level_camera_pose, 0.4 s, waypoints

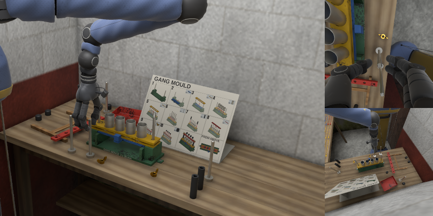R -253 708 1488, 0 100 0, -48 0 -88, 35, tips 0 -29 176, 15 29 178, -15 29 178. Base. Camera 860, 2 39 92, 100 -6 0
R437677622500600500452500412035t500500500i500500500m500500500 B500500500

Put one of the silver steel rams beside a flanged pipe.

R437680622500600500452500412023t500501500i500497500m500499500
